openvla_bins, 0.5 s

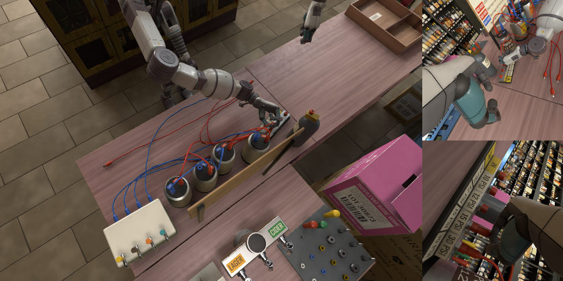R 325 -68 1226, 20 94 -27, 98 -17 14, 0, tips 25 48 133, 28 64 135, 9 56 78. L 455 -509 1187, -4 41 91, 11 -91 41, 11, tips 24 -36 133, 26 -80 135, 9 -55 93. Base. Camera 1184, 4 -40 -91

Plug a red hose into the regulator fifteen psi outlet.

128 127 127 128 128 128 0 128 128 128 128 128 128 128 128 128 128 128 128 128 128 128 23 128 128 128 128 128 128 128 128 128 128 128 128
